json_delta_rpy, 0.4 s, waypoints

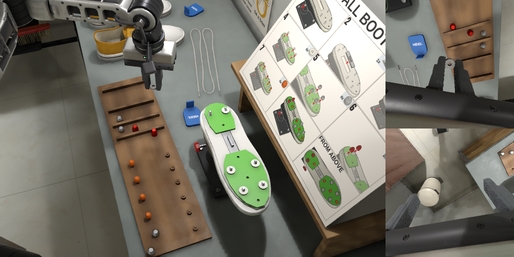R 321 -98 355, 0 0 -100, 0 100 0, 110. L 321 504 159, 0 0 -100, -100 6 0, 16. Base. Camera 474 -176 873, -5 61 -79, 100 9 0

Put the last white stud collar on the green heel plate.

{"right": {"position": {"x": 0.1, "y": 0.0, "z": 0.0}}, "left": {"position": {"x": 115.9, "y": -65.5, "z": 51.9}, "rotation": {"roll": -0.2, "pitch": -0.2, "yaw": -12.0}, "grip": 0.00}, "base": {"forward": -0.1, "left": -0.1, "turn_left": 0.0}}
